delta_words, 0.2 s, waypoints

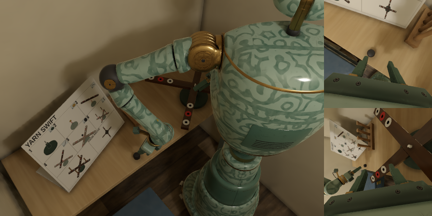R 176 1088 931, -76 62 -21, 41 70 59, 62. L -73 1172 669, -37 89 25, 47 -5 88, 56. Base. Camera 1261, 0 80 60, 100 0 0

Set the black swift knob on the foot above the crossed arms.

R right 0 L left 7 down 10 near 14 tipnear 1 ccw 2 tipleft 3
